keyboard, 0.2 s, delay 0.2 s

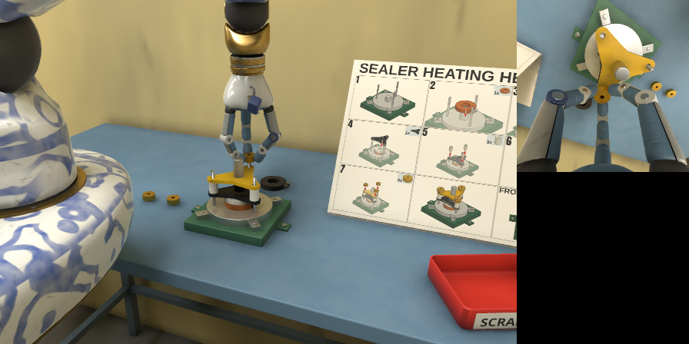R -18 291 767, 0 100 0, -92 0 38, 20, tips 0 -18 146, 16 8 146, -16 9 146. Base. Camera 404, 0 39 92, 100 0 0

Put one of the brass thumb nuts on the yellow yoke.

> f3 x15
